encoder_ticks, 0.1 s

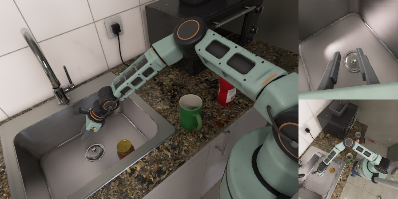R joints -164 -81 -122 88 99 -16 5, 668 345 144, 30 62 -72, 90 -44 0, 33. Torso joints 295. Camera 48 394 801, 60 -41 -68, -65 -75 -11
183,1132,665,3045,3170,1870,2100,33,295

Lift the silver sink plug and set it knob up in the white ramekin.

181,1128,659,3042,3168,1877,2101,33,270
